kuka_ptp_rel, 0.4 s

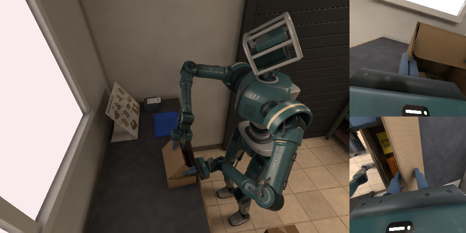R joints 107 6 -120 90 91 -60 -4, 496 11 165, 28 0 -96, 96 -4 28, 37. L joints 45 40 -98 109 -51 -81 112, 493 145 117, 100 0 1, 0 -100 2, 2. Torso joints 498. Base. Camera 610 671 944, -13 -76 -64, -97 22 -6

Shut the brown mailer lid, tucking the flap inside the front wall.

R: PTP_REL {A1 0.19, A2 0.08, A3 -0.12, A4 0.55, A5 -0.81, A6 0.16, A7 0.78}
R: GRIP(26.7)
L: PTP_REL {A1 -0.02, A2 0.00, A3 0.05, A4 0.16, A5 0.09, A6 -0.16, A7 -0.17}
L: GRIP(22.1)
